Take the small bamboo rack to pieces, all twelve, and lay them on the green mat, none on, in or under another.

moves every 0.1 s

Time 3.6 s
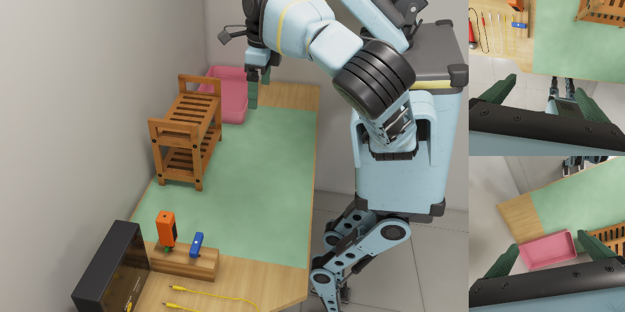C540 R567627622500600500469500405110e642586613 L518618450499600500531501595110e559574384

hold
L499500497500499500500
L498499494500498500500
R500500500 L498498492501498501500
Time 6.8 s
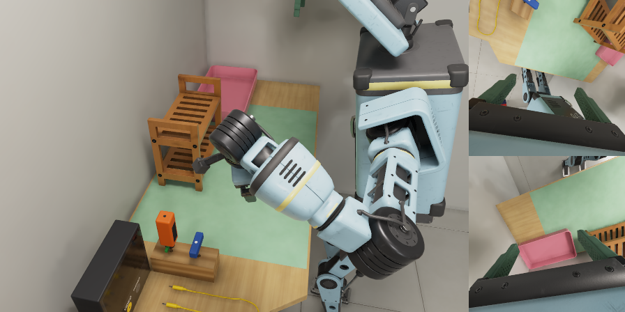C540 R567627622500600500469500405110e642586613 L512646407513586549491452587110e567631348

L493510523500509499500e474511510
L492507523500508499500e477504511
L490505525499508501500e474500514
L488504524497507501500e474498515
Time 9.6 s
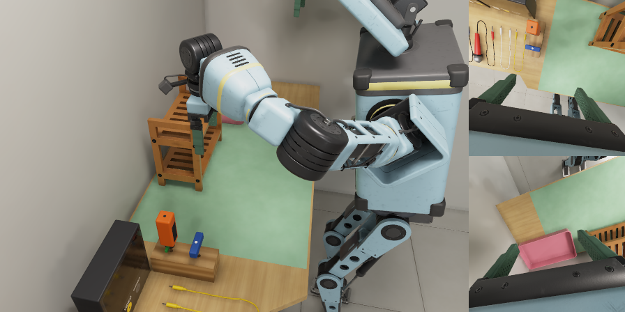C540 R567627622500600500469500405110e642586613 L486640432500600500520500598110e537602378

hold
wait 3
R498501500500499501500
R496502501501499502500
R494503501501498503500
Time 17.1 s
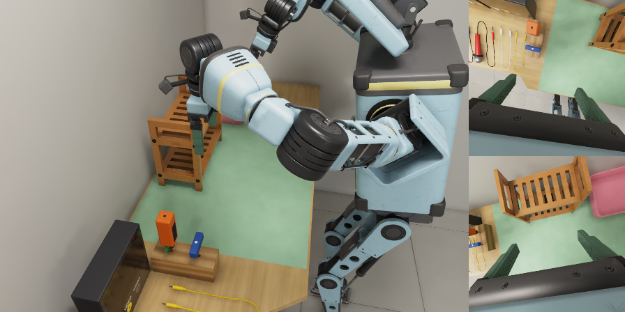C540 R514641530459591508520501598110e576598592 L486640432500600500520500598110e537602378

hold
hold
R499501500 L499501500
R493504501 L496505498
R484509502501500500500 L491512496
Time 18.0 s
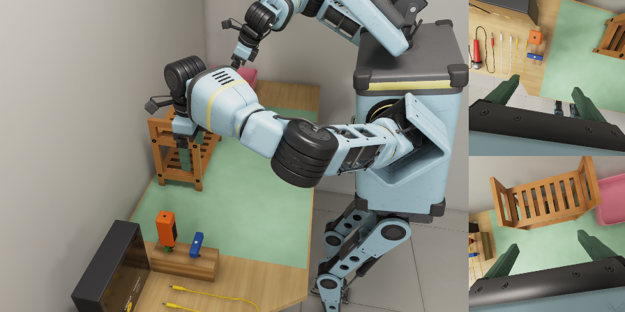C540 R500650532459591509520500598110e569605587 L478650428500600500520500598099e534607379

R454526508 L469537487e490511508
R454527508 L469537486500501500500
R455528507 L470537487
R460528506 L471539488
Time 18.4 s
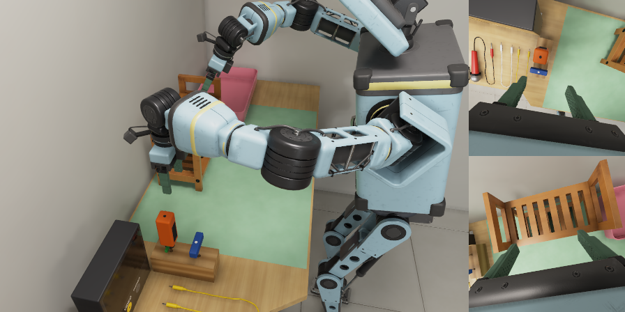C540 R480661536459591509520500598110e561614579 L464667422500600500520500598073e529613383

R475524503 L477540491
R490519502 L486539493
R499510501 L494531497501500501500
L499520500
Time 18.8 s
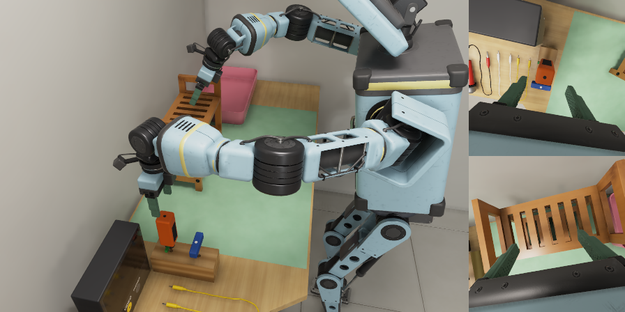C540 R471671537459591509520499598110e558620575 L456684418501600499520500598073e525621386

L500509500
L500503500
hold
hold
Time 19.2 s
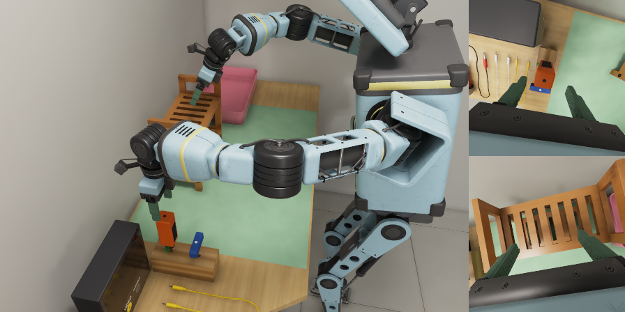C540 R471671537458591509520500598110e558620575 L456687418500600500520500598073e525622386

R497506500500501500500
R494514499
R489527498
R485536499 L500501500
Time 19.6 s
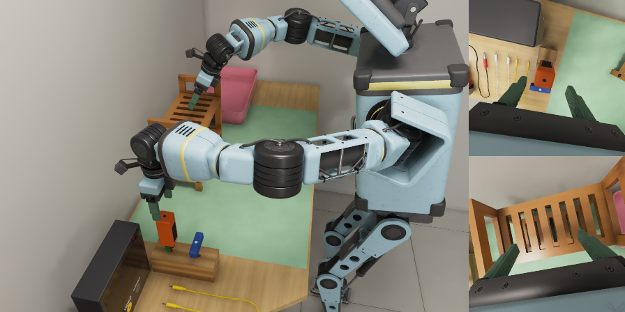C540 R469677537459591509521500598110e557624573 L456687418500600500520500598073e525622386

R484538501 L500507499
R485533502 L501513497
R488526502 L502521497
R491519502 L502528498e498508501
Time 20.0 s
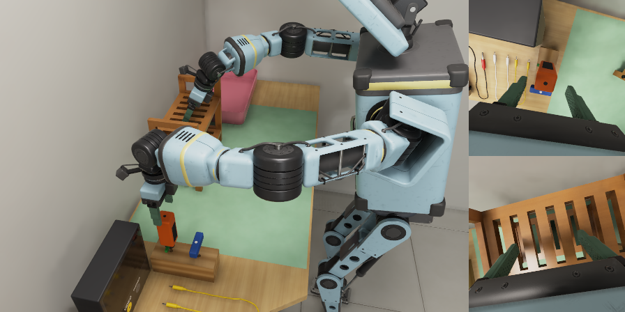C540 R462692537459591509521500598110e554633566 L456693417500600500520500598073e525624385

R493515502 L501531499
R493514502 L500530500
R494514501 L500530500
R495511501 L500529500
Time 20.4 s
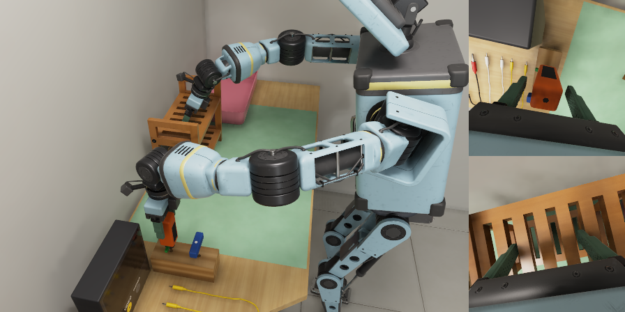C540 R459698538459591509521500598110e553638561 L456706416500600500520500598073e524629387

L500524500
R499502500 L500517500
L500508500
hold
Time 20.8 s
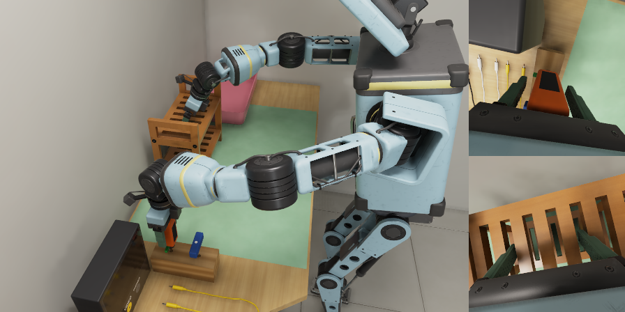C540 R459700538459591509521500598110e553639560 L456713416500600500520500598073e523633388

hold
R500500500500500500460 L500500500500500500460
R500500500500500500460 L500500500500500500460
R500500500500500500460 L500500500500500500460
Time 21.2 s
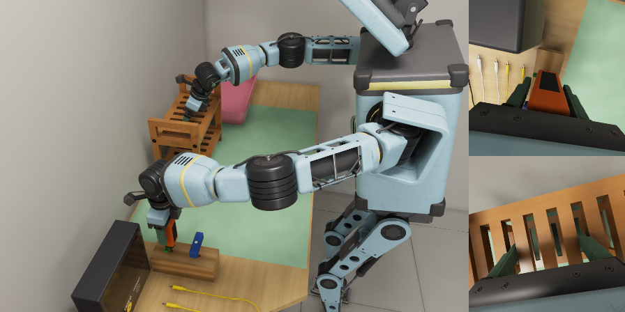C540 R459700537459591509521500598102e553639560 L456714416500600500520500598051e523633388

L500500500500500500460
L500500500500500500490
L500500500500500500490
L500500500500500500490
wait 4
R506498498 L500491500
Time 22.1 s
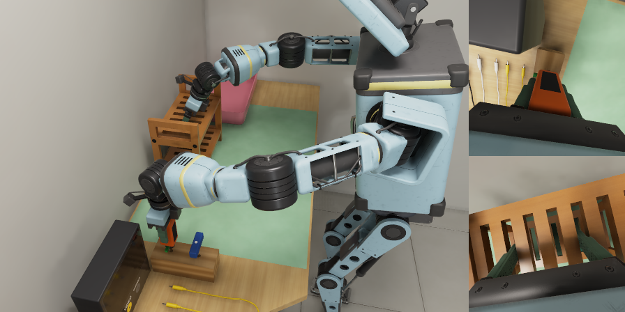C540 R459700538459591509521500598102e553639560 L456714416500600500520500598042e523633388

R514496495 L500481500
R529496488e506485527 L500467500
R542498480e508483528 L501457500
R549498475 L502452500
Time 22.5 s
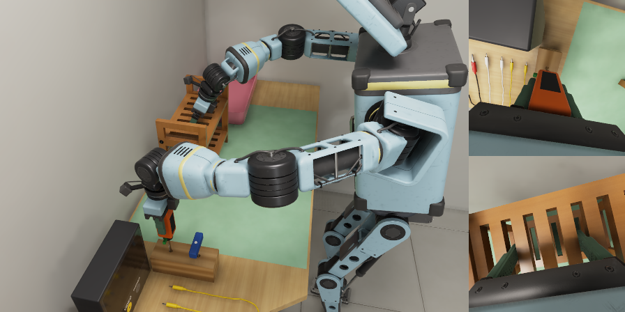C540 R468700534458590510522500598102e555634570 L456702417500600500520500598042e524628386

R549497475 L504453500e505478496
R548497476 L512455500499500500500
R548497477 L522453500
R549497477 L528452500
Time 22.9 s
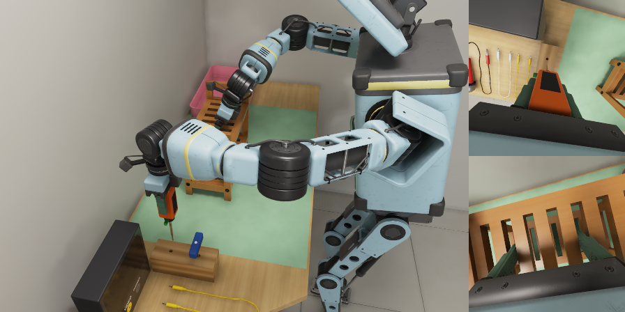C540 R489700524458590510522500598102e558629578 L461682417499600499520501598042e529619381

R549497476 L530452500
R548497477e501491502 L530452501
R547497477e500491498 L529453501e515483488
R547497477e499494495 L529452501
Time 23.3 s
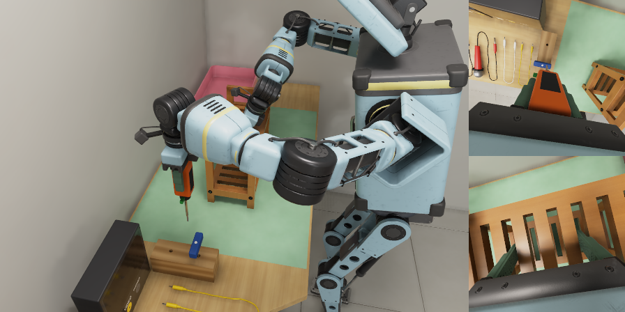C540 R509700515458590510522500598102e559627579 L473662417499600500520500598042e536612374

R545497478e498496493 L530451502
R534498484e497497494 L530453502
R523497490499499499500 L529453502499499499500
R512494500497499500500 L528453501
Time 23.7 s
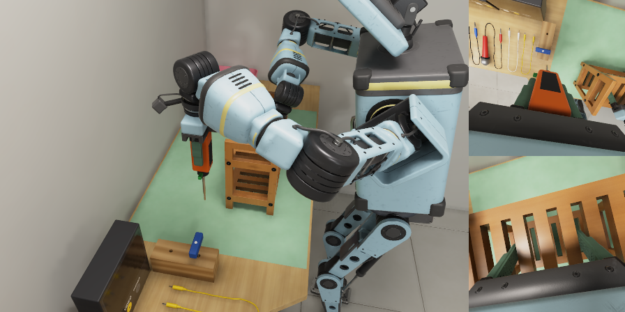C540 R524699508458590509520500598102e558626576 L486641418500600500520500598042e542606370

R507490510494500501500 L526455502500500500500
R505483522489501502500 L521465502
R507473532485501504500 L515477503e505488502
R508470538482501505500 L507488502e504492501
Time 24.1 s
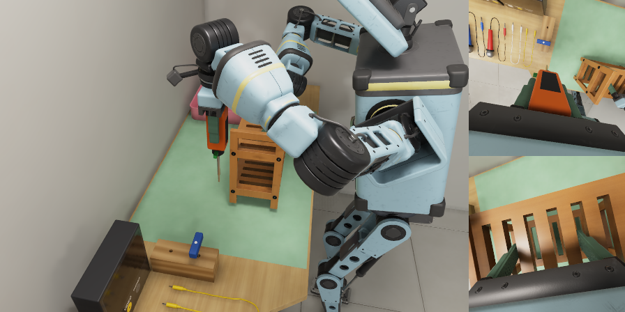C540 R527695516457590497519512597102e565625591 L494626419500600500520500598042e545602370

R508472539481501505500 L503495501
R508477539482501505500e559507557
R508481539482501505500e564509549
R509484541482501504500e568510542
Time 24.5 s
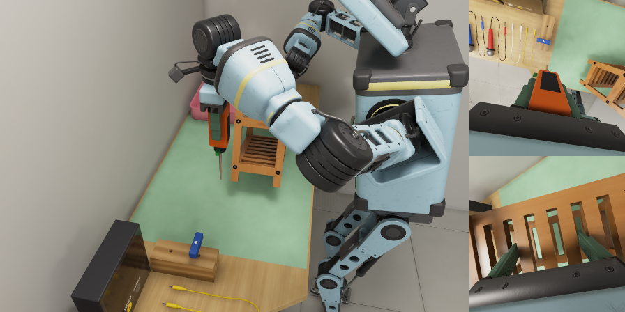C540 R530686532452583474518539590103e590628616 L495626419500600500520500598042e545601370

R509487542482501504500e569511534
R509491543482502504500e568511525
R509494543483501503500e564511517
R510498542483501502500e558511510
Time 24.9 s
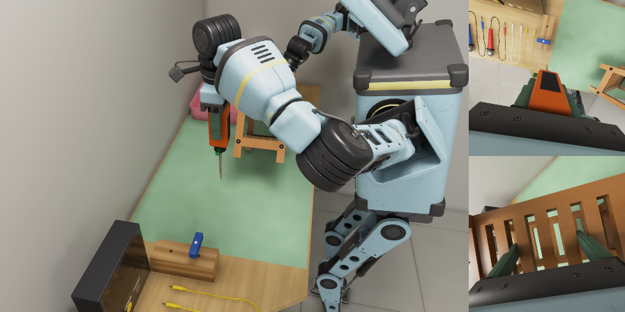C540 R534682550447570452514563577103e619632628 L495625419500600500520500598042e545601370

R509501541484501502500e549513505
R509505539485502502500e541517501
R509507538486502502500e534515499
R508510537486501501500e526513498
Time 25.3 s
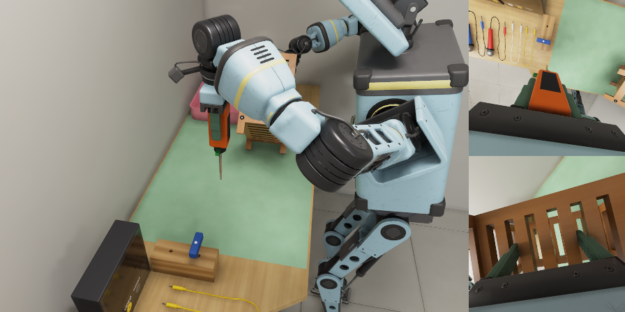C540 R537682567443553437511580558103e639639629 L495626419500600500520500598042e545601370

R508513535487500501500e519510498
R508516534486500501500e512510498
R509519534486500502500
R509521534485500503500
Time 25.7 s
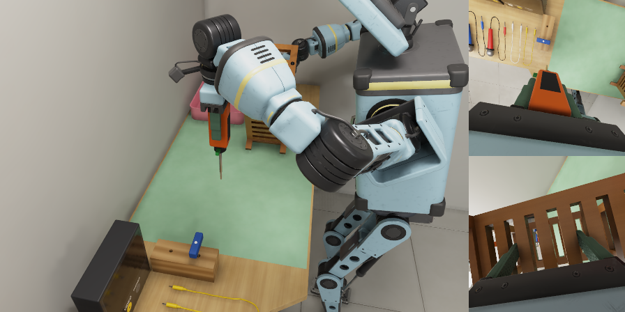C540 R540686582441537428508591541103e646643629 L495626419500600500520500598042e545601370

R509523531484499503500
R508523526485498503500
R506522519486498503500
R503517512488498503500
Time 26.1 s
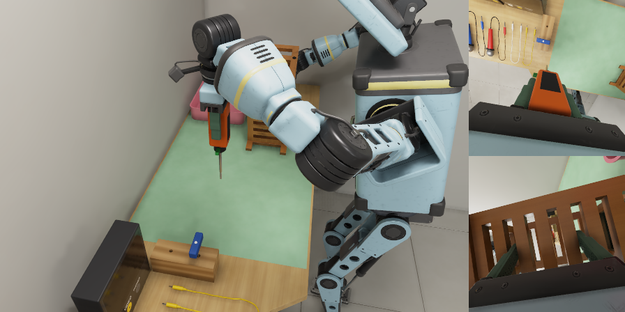C540 R544698598439513422503599514102e642650628 L495626419500600500520500598042e545601370

R501513504491499502500
R499510493493499502500
R496508481494499502500
R493505470496498501500
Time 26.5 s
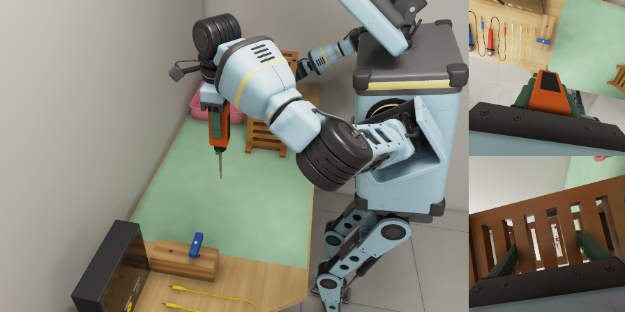C540 R544704599438502421501600502102e638657627 L495625419500600500520500598042e545601370

R491501457498498501500
R490498448 L500499502
R490498445 L501499509
R490498446 L503499520
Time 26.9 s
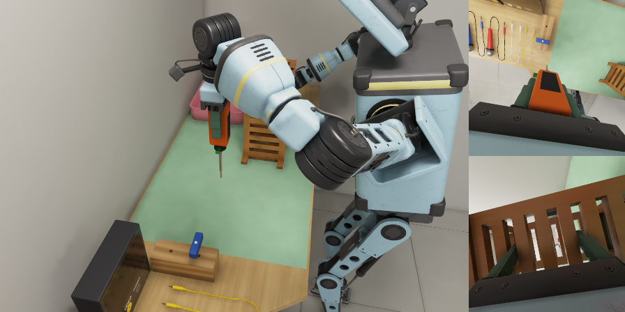C540 R539704580438500422501600500102e637660626 L495625421500600500520500598042e544600371

R491498447 L505498534
R491498448e486512495 L507497545
R491498448e483514494 L508496550
R491499448e482517493 L507496551
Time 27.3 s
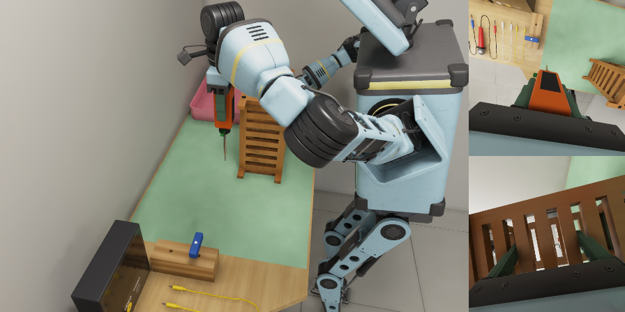C540 R536704562438500421500600500102e632665624 L497625436500600500520500598042e540594381

R491499448 L507497551e489483534
R491499448 L507497550e491482536
R491499447 L507496551
R491499448 L507497551500500500500
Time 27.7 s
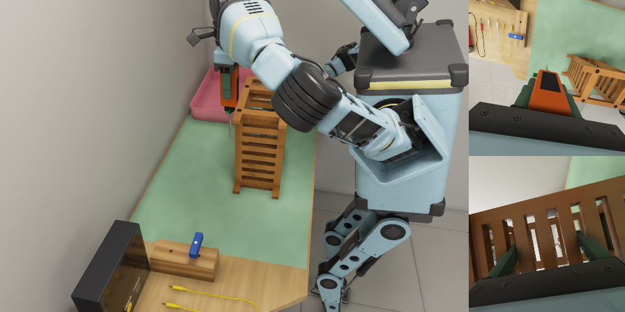C540 R531704539438500421500600500102e625674619 L500623462500600500520500598042e535587397

R491499449 L507497550
R492500453 L507499548
R495500463 L506505539e496495533
R497500476 L504511527e498497522
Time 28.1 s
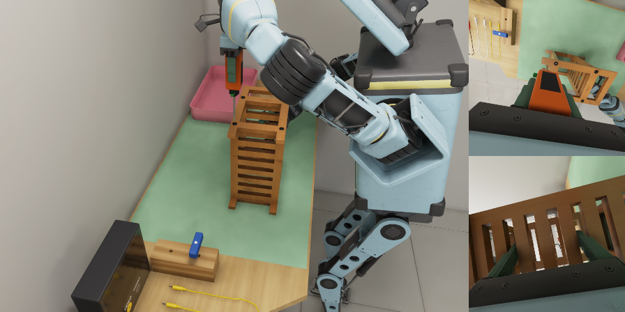C540 R527704521439500421500600500102e618683612 L503624482500600499520501598042e531585414

R499500487 L502514512
L501512502
L500508498
hold
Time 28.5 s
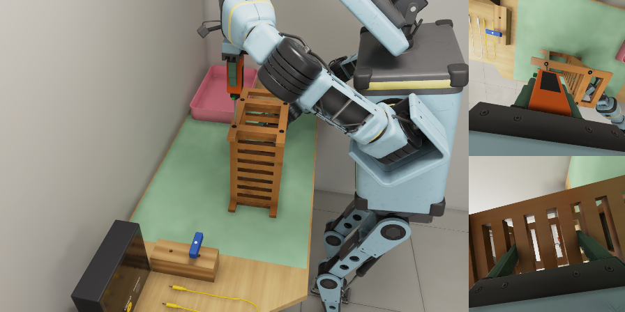C540 R527704519439500421500600500102e617684611 L503629486500600499520501598042e530586415

hold
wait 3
L500499498
hold
hold
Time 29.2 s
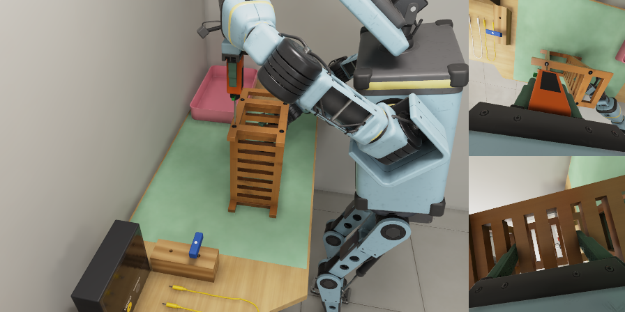C540 R527704519439500421500600500102e617684611 L503629485500600500520500598042e530586415

hold
L500499499
L498502498
L498505498
L499506499
L500506499
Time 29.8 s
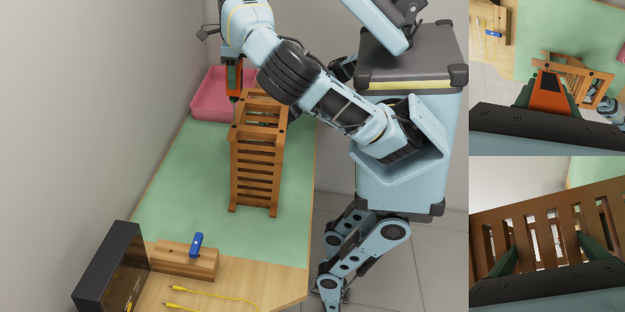C540 R527704519439500421500600500102e617684611 L502631485500600500520500598042e530587415

L500506499
L500506499
hold
hold
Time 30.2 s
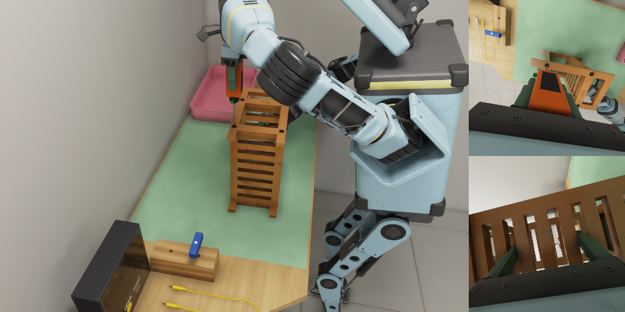C540 R527704519439500421500600500102e617684611 L502631485500600500520500598042e530587414

hold
hold
hold
hold
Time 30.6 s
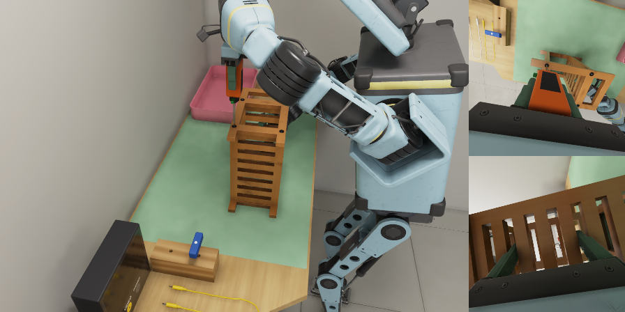C540 R527704519439500421500600500102e617684611 L502631485500600500520500598042e529587415

L499506499
L499505499
hold
hold
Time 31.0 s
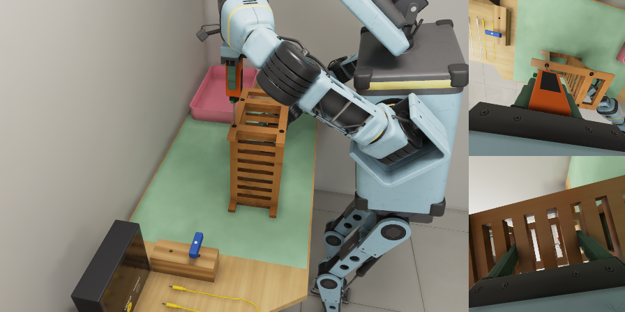C540 R527704519439500421500600500102e617684611 L502631485500600500520500598042e529587415

hold
hold
L500506499
hold
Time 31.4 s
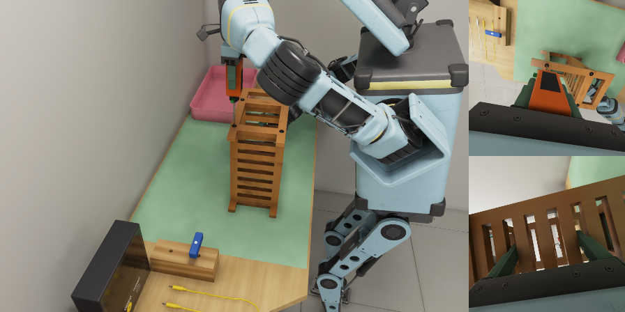C540 R527704519439500421500600500102e617684611 L502631485500600500520500598042e530587415

L500506499
L499506499
hold
L499506499
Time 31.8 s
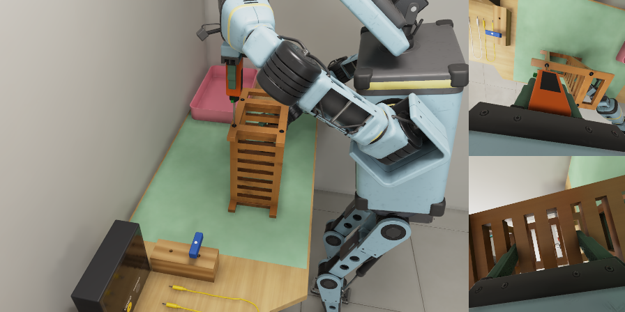C540 R527704519439500421500600500102e617684611 L502631485500600500520500598042e530587415

hold
L500506499
hold
hold
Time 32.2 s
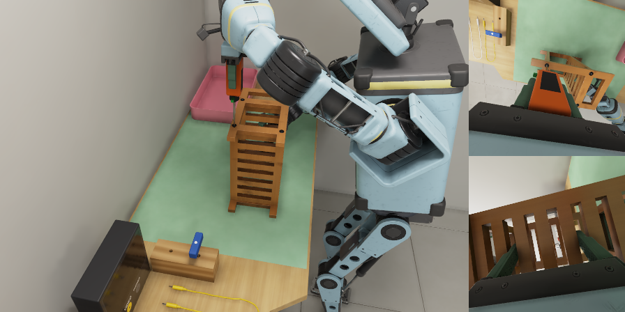C540 R527704519439500421500600500102e617684611 L503630485500600500520500598042e530587415

hold
hold
L499506499
hold
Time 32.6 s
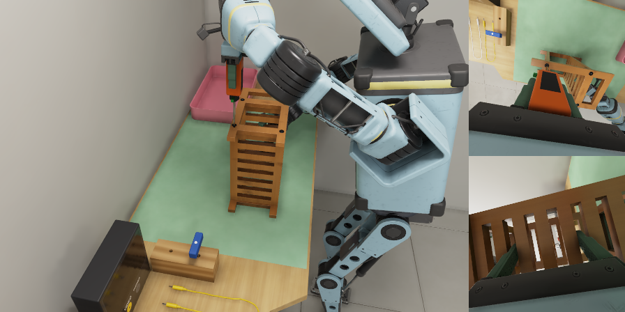C540 R527704519439500421500600500102e617684611 L502630485500600500520500598042e530587415

hold
hold
hold
L499506499
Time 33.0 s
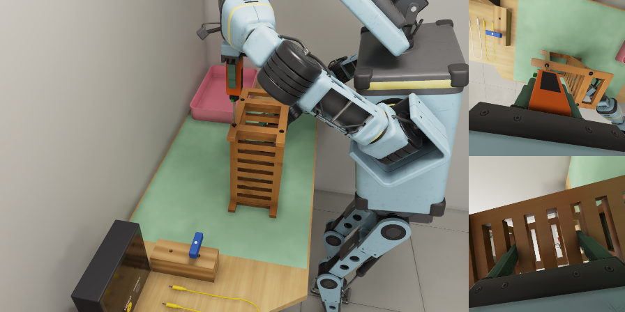C540 R527704519439500421500600500102e617684611 L502630485500600500520500598042e530587415

hold
hold
hold
hold
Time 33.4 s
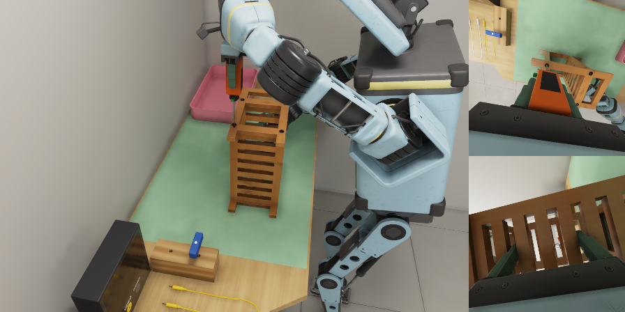C540 R527704519439500421500600500102e617684611 L502630485500600500520500598042e530587415

L500506499
hold
hold
L499506499
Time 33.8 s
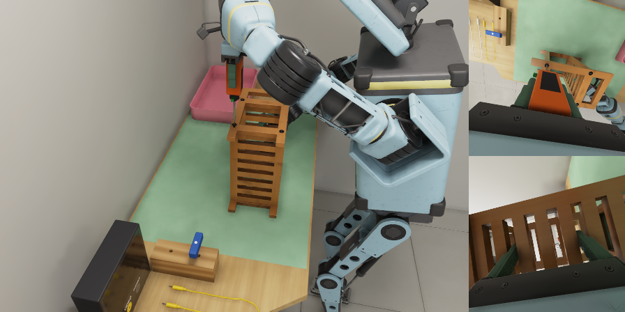C540 R527704519439500421500600500102e617684611 L503630485500600500520500598042e530587415

hold
hold
hold
hold
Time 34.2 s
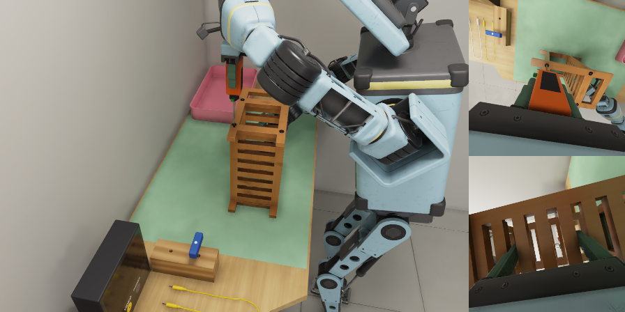C540 R527704519439500421500600500102e617684611 L502630485500600500520500598042e530587415

R501500497 L501503499
R501501498 L503501499
L503498499
L503494499
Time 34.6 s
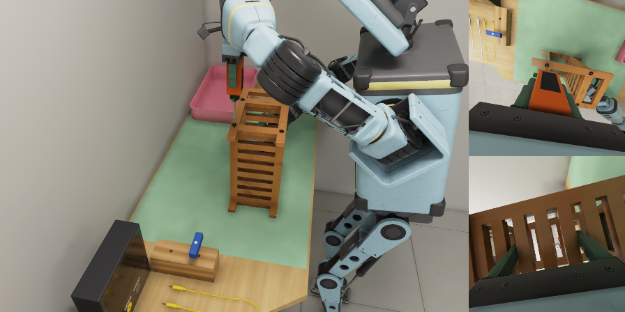C540 R527704519439500421500600500102e617684611 L503630485499600500520500598042e530586414

L505488499
L511486498
L526491495
L542497491e511491482
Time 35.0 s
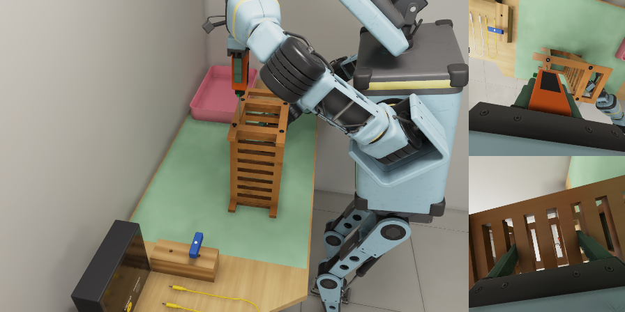C540 R527704519439500421500600500102e617684611 L509625484500600500520500598042e532584413

L551500489e513490480
L553501489e513490484
L549502490e512492485
L543503491e510493490
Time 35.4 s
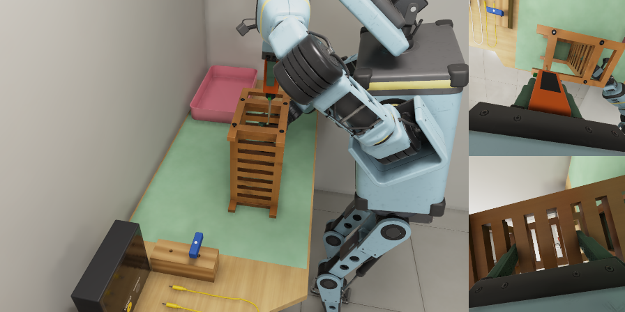C540 R527704519439500421500600500102e617684611 L531626480500600500520500598042e538580405

L527509494499499499500e504498494
L512511498e500500499
L501511500e497503500
hold
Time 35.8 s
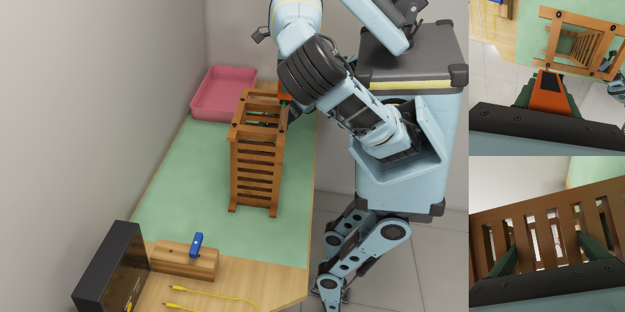C540 R527704519439500421500600500102e617684611 L538630479500600499520501598042e538580403

L500500499
hold
L500499500
R500501498 L500499502
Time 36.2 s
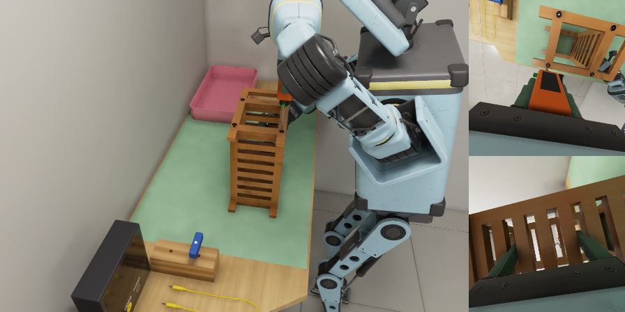C540 R527704519439500421500600500102e617684611 L538630479500600499520501598042e538580403

L501499503
hold
hold
L500499500
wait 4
L500500500
hold
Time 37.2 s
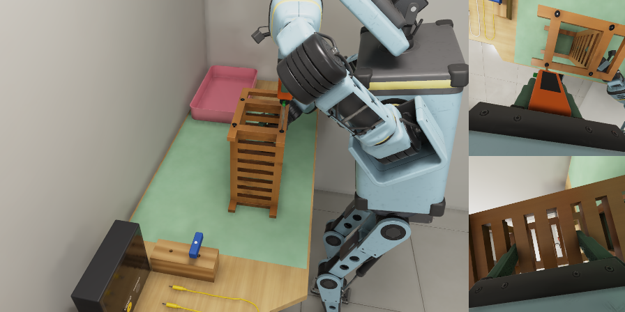C540 R527704519439500421500600500102e617684611 L538630480500600499520501598042e538579404

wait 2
L499500500
L499503500
L499505499
L499506499
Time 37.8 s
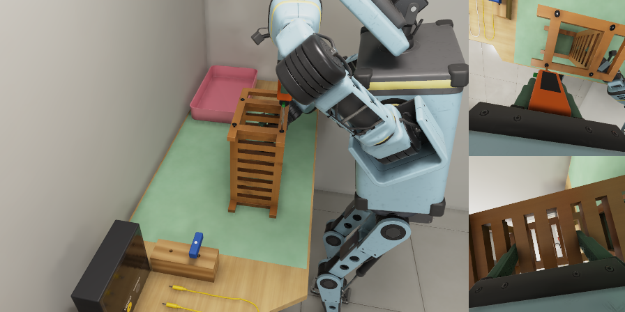C540 R527704519439500421500600500102e617684611 L538631480500600499520501598042e538580404

L499506499
L499505500
hold
hold
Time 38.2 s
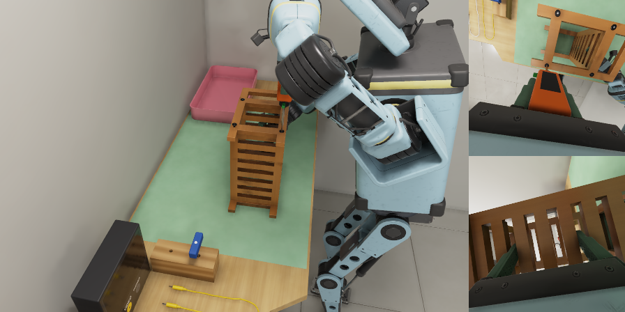C540 R527704519439500421500600500102e617684611 L538631480501600499520501598042e537580404

hold
hold
hold
hold
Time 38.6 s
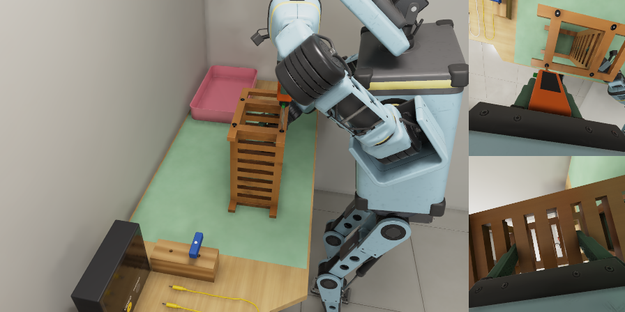C540 R527704519439500421500600500102e617684611 L538631480501600499520501598042e537580404

hold
hold
hold
hold
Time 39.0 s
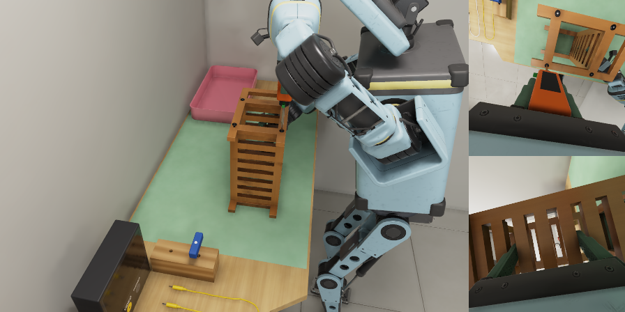C540 R527704519439500421500600500102e617684611 L538631480501600499520501598042e538580404

hold
L499504499
hold
hold
